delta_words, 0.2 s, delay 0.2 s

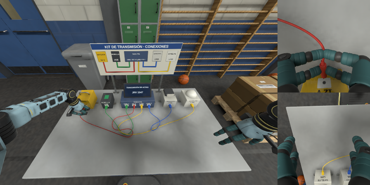R 426 434 153, 0 100 1, -100 0 -1, 112, tips 19 -66 131, 19 66 131, -19 67 131, -19 -66 131. L -430 613 393, 0 100 1, -100 0 6, 0, tips 19 5 107, 19 -5 106, -19 -11 107, -19 10 107. Base. Camera 639, 0 70 71, 100 0 0

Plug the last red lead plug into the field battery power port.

R right 0i500500500m500500500r500500500 L right 2 up 1 away 6 tipnear 1 ccw 1t500490492i500515486m500516486r500484486 B500500500
